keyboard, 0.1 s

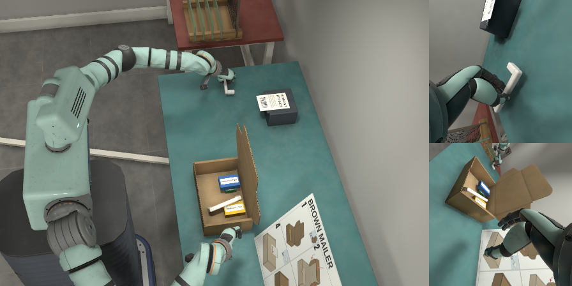R 94 1421 637, 32 95 6, 32 -17 93, 54, tips 12 6 105, 18 73 106, 3 73 105. L 85 1529 1392, -3 93 38, -100 0 -9, 7, tips 13 -29 105, 18 -48 106, 4 -49 105. Base. Camera 1563, 2 81 58, 100 -3 0

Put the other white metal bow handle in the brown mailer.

L> a7 r12 s9 e2 l1 x7 thumb 0 -1 -1
